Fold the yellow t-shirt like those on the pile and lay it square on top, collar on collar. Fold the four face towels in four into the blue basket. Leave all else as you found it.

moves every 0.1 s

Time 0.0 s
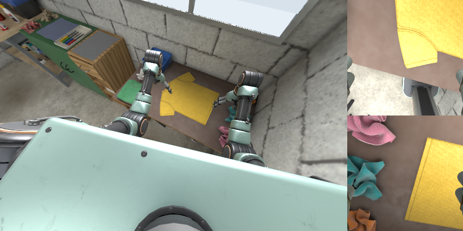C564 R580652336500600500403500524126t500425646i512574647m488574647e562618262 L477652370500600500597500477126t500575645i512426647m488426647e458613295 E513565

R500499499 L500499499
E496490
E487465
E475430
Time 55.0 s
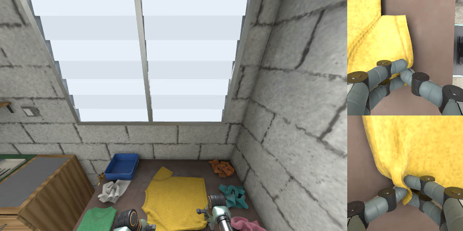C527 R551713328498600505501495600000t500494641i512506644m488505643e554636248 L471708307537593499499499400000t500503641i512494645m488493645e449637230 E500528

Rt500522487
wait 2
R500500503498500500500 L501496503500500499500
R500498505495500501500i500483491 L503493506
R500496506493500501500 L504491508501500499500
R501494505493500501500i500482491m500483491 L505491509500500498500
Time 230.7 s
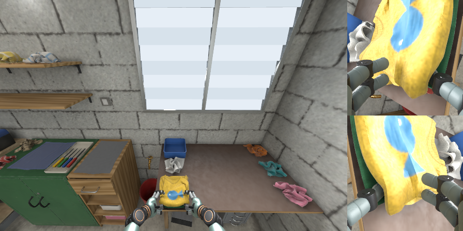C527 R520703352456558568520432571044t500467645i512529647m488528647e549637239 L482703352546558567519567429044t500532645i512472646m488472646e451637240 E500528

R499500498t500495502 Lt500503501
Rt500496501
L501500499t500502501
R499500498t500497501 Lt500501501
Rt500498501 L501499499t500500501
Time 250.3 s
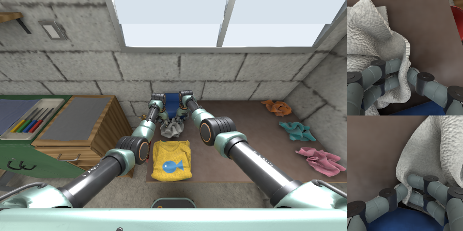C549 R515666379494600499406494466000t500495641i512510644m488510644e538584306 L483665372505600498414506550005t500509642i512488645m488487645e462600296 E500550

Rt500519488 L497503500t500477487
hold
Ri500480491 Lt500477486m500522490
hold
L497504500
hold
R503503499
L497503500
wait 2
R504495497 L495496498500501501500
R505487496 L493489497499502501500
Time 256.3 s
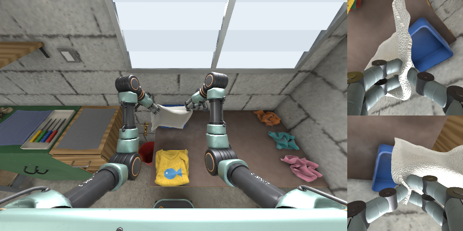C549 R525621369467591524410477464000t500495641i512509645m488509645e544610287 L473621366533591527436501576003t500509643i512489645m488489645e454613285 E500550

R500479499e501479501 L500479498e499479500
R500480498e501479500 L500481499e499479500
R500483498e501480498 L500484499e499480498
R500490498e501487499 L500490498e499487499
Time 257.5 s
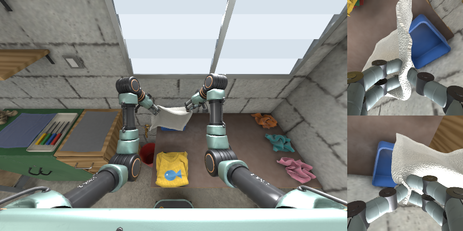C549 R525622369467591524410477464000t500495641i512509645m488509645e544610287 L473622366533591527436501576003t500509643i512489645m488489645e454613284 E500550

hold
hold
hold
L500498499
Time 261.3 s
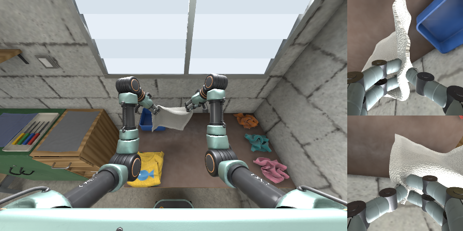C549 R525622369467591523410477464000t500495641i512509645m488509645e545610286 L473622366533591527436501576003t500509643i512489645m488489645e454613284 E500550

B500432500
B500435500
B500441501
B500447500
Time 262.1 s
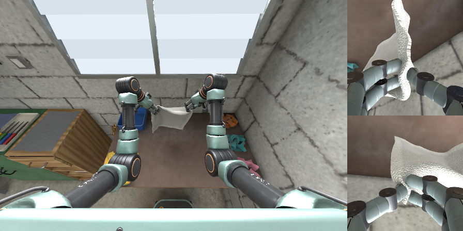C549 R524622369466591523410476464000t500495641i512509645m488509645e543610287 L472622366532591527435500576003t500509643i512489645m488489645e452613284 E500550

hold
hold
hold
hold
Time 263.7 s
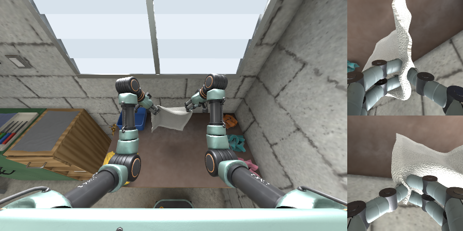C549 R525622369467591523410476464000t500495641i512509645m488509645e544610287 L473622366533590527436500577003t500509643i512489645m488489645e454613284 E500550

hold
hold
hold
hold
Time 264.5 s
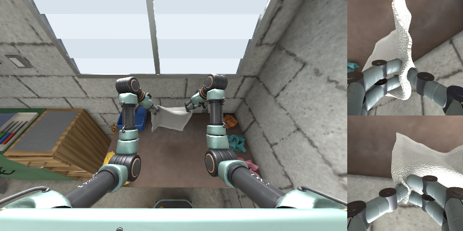C549 R525624369467592523410477464000t500495641i512509645m488509645e545610286 L473624367533591526436501577003t500509643i512489645m488489645e454613284 E500550

R506528498496500496500 L501528500494501504500
R506527499497500496500 L501528500494501503500
R505528498497500497500 L501528500494500503500
R505528497497500497500 L500528500494500504500
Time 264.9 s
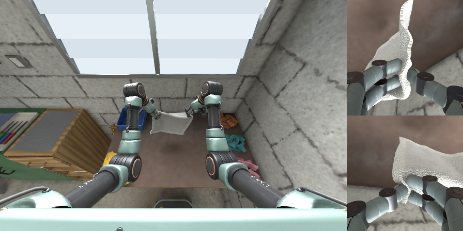C549 R527636368472594518409479465000t500495641i512510645m488509645e545612284 L473636367528594517437505577003t500509643i512489645m488489645e454613283 E500550

R505527497497500496500 L500526500495501504500
R505525498497500496500 L500525499495501503500
R503515498 L500515499
L500505499499500501500
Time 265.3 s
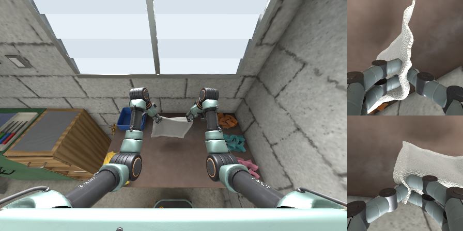C549 R529646368476596514408482465000t500495641i512510645m488509645e546613283 L474646367525596510437508578003t500509643i512489645m488489645e455612284 E500550

R501499498
hold
hold
hold
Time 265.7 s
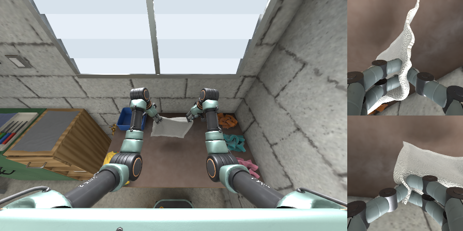C549 R529646368476596514408482465000t500495641i512510645m488509645e546613283 L474646367524596510437508578003t500509643i512489645m488489645e455612284 E500550

hold
hold
hold
hold
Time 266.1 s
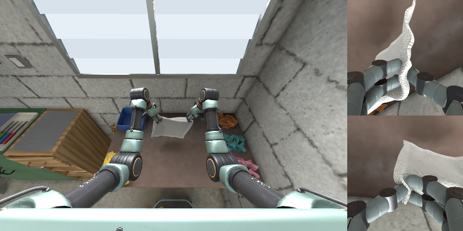C549 R529646368476596514408482465000t500495641i512510645m488509645e546613283 L474646367524596510437508578003t500509643i512489645m488489645e455612284 E500550

hold
hold
hold
L499499499
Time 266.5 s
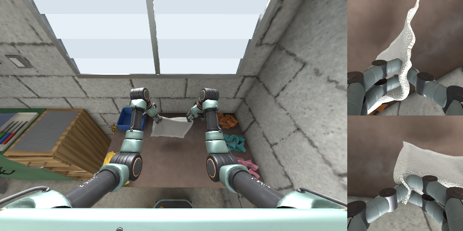C549 R529646368476596514408482465000t500495641i512510645m488509645e546613283 L474646367524596510437508578003t500509643i512489645m488489645e455612284 E500550

hold
hold
hold
hold
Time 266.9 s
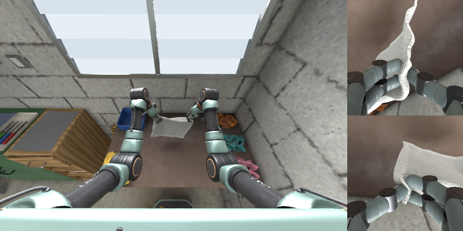C549 R529646368476596514408482465000t500495641i512510645m488509645e546613283 L474646367524596510437508578003t500509643i512489645m488489645e455612284 E500550

hold
hold
hold
R500504495499500500500 L499506495499500499500
R499508491498499501500 L499514491498500499500
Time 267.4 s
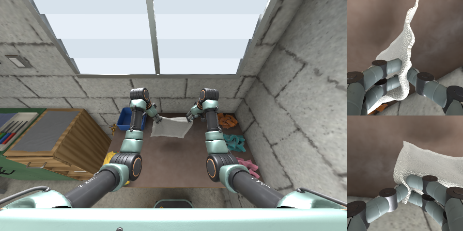C549 R529647367476596514408482465000t500495641i512510645m488509645e546613283 L473647366525596510437508578003t500509643i512489645m488489645e455613284 E500550

R498511489497499502500 L499519488497500499500
R498510489497499502500 L499519488497500498500
R499510489496500501500 L499519489497501498500
R499510488497500501500 L499519489497501498500
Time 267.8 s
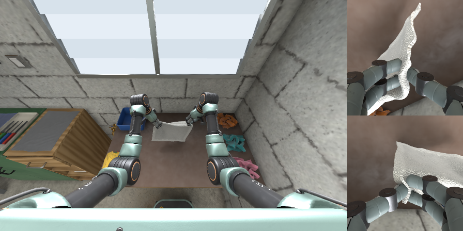C549 R528652363473596509409478466000t500495641i512510645m488509645e546615281 L473655362527596505438513577003t500509643i512489645m488489645e453615281 E500550

R499511484497499502500 L500516486498500498500
R499513480498499503500 L499515481499500497500
R500514478498500504500 L499514479500500497500
R500513478498500504500 L499513478500500496500
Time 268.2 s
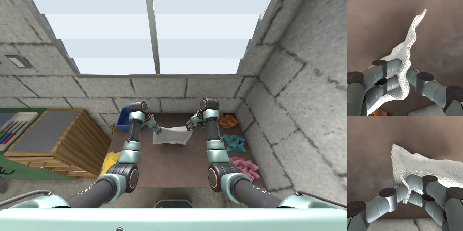C549 R528657356470595505410473466000t500495641i512510645m488509645e547619274 L473663355531595503439517577003t500509643i512489646m488489645e452619274 E500550

R500513478497499504500 L499513479500500496500
R500514478497499504500i500479490 L499515479500500496500
R500515479498499503500 L499515480500500497500
R500514479498500503500 L499514480500500497500
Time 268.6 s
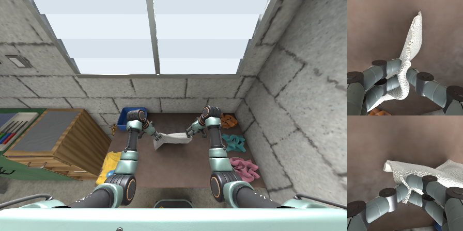C549 R528663347465594502412467466000t500495641i512509645m488509645e549623268 L473669348535593503440520577003t500509642i512489646m488489645e450624266 E500550

R500514478498500503500t500521487 L499513480m500522489
R500514478498500502500 L499512480499500499500i500523489
R499514478 L499512480
R499514478499500501500 L499513480499501500500
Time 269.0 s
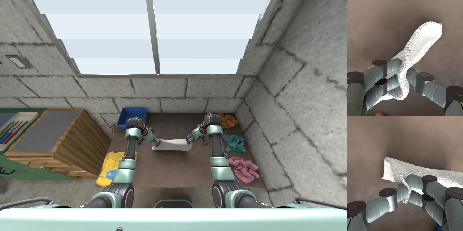C549 R527670339462592499413464467000t500495641i512509645m488509645e550626260 L472674340537593502440522577003t500509643i512489646m488489645e449626259 E500550

R499514478499499501500 L499514479499501500500
R500514478499499501500 L499513480499500500500
R500514478499500501500 L499512480499500500500
R500513480499500501500 L499511481499500500500
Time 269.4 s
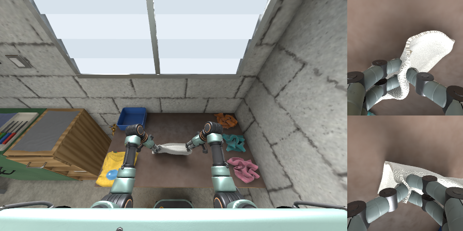C549 R527676330460592498414462467000t500495641i512509645m488509645e550628252 L472680332537593501441523577003t500509643i512489646m488489645e449628251 E500550

R500508487499500501500 L500507487499500500500
hold
hold
hold
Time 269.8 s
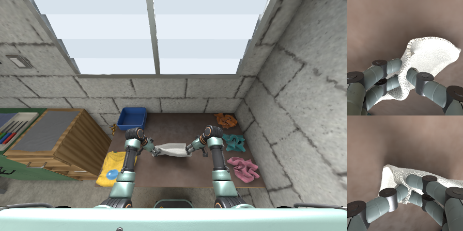C549 R527678327459591497414461467000t500495641i512509645m488509645e550628249 L472682329537593500441524577003t500509643i512489646m488489645e449628249 E500550

hold
hold
B495500500
B483500501
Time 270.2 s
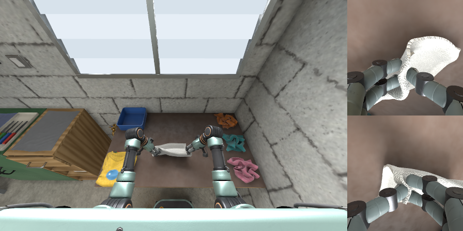C549 R527678327460591497414461467000t500495641i512509645m488509645e550628249 L472682328537593500441524577003t500509643i512489646m488489645e449628248 E500550

B469500502
B460500502
B463500502
B477500501
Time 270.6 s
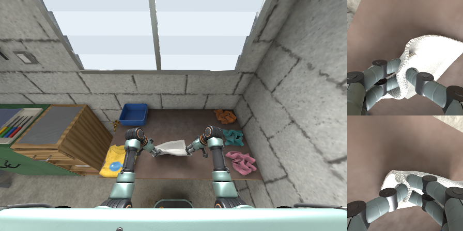C549 R527678326459591497414461467000t500495641i512509645m488509645e550628249 L472682328537593500441524577003t500509643i512489646m488489645e449629249 E500550

hold
hold
hold
hold
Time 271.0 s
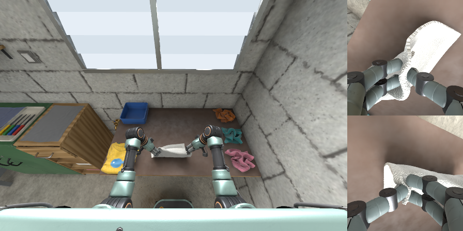C549 R527679327459591496414461467000t500495641i512509645m488509645e550628249 L472683329537593500441524577003t500509643i512489646m488489645e449628249 E500550

hold
hold
hold
hold
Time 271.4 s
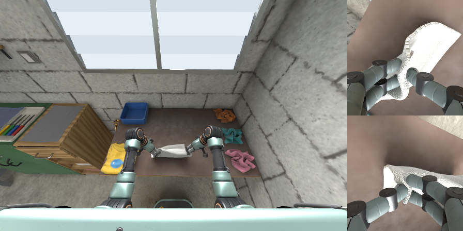C549 R527678327459591497414461467000t500495641i512509645m488509645e550628250 L472682329537593500441524577003t500509643i512489646m488489645e449629250 E500550

hold
hold
R500499499 L500499499
hold
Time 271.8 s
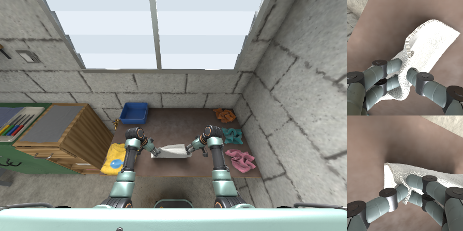C549 R527678327459591496414461467000t500495641i512509645m488509645e550628248 L472682328537593500441524577003t500509643i512489646m488489645e449628248 E500550

R500498496
L500499498
hold
hold
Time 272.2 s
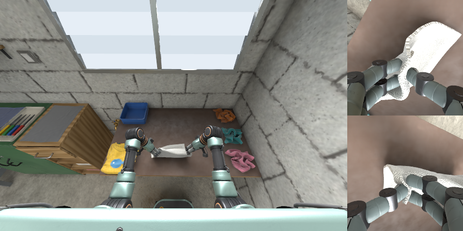C549 R527678327459591497414461467000t500495641i512509645m488509645e550628250 L472682329537593500441524577003t500509643i512489646m488489645e449628249 E500550

hold
hold
hold
hold
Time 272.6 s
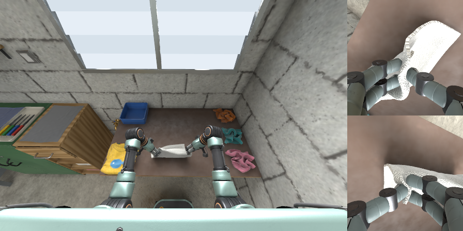C549 R527678327459591497414461467000t500495641i512509645m488509645e550628249 L472682328537593500441524577003t500509643i512489646m488489645e449628249 E500550

R498504505501499501500 L499502501501500501500
R496509512502498501500 L497504504502500502500
R495511516503497501500 L497506505502500502500
R495510516503497501500 L497506505502500502500
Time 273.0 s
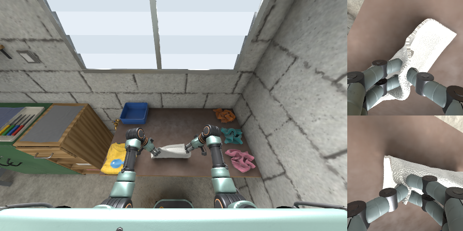C549 R525682332458591498416460464000t500495641i512509645m488509645e550627254 L471684330535594502440521577003t500509643i512489646m488489645e449628250 E500550

R495510515503497501500 L497506504503500502500
R495510514503497501500 L497505504503500503500t500476485
R495510514503497502500 L497505504503500503500
R495511514503498501500 L497505505503500502500
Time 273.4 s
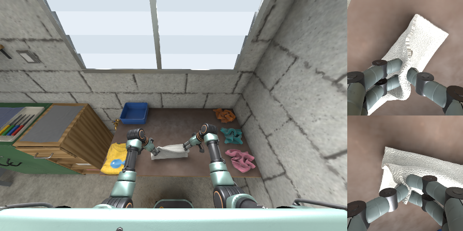C549 R523686337457590499418460459000t500495641i512509645m488509645e550626259 L470687332532595505440516578003t500509643i512489646m488489645e450628250 E500550

R496513514502497498500 L497506505503499502500
R494514512501497496500 L496506505504499503500
R494515512501496494500 L496507505505499503500
R494515511501496494500 L496507504505499502500
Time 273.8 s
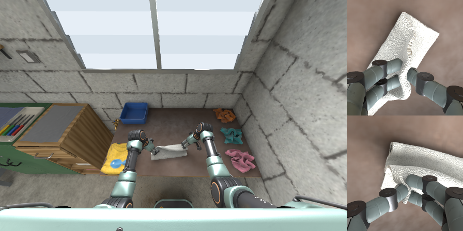C549 R521692343461592499418465455000t500495641i512509645m488509645e548623265 L468690335529595510438510578003t500509643i512489646m488489645e450628249 E500550

R494515512501496494500 L496506505505499502500
R495516512500497494500 L496506505505499503500
R495516512500497494500 L496507506505499503500
R495515511501497494500 L497506505505499502500
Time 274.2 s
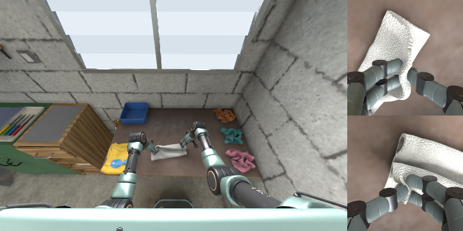C549 R519700349470595497418472450000t500495641i512509645m488509645e545617278 L466693338525595518437502577003t500509643i512489646m488489645e450628248 E500550

R497509507501498496500m500480490 L498503503504500501500
hold
hold
L500499498
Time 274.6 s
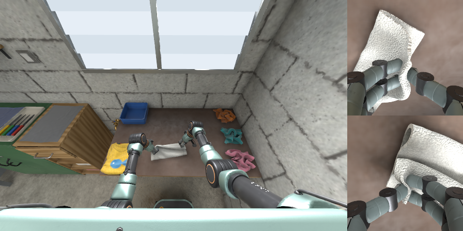C549 R519702350472596497418475449000t500495641i512509645m488509645e545616279 L466694339525595520437500578003t500509643i512489646m488489645e450629247 E500550

R500499498
hold
hold
L499500499
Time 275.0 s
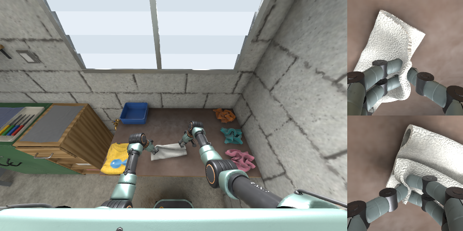C549 R518702350472596497418475449000t500495641i512509645m488509645e545616279 L466694339525595520437500578003t500509643i512489646m488489645e449629248 E500550

R500499498
hold
hold
hold
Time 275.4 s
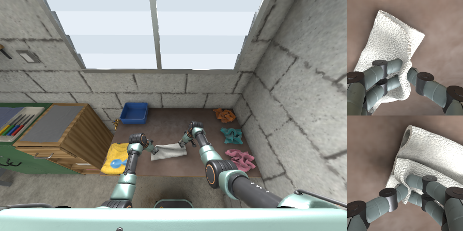C549 R518702350472596497418475449000t500495641i512509645m488509645e545616279 L466694339525595520437500578003t500509643i512489646m488489645e449629248 E500550

L498498512502499502500
L496498526504499504500
L496497533505499505500
L496498530505499505500
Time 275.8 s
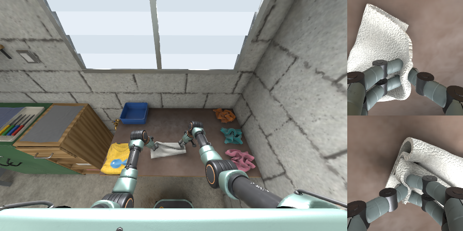C549 R518702350472596497418475449000t500495641i512510645m488509645e545616279 L465694347520595524436494577003t500509643i512490646m488489645e450627254 E500550

L498504517
L500511503
L501515495
L502514494
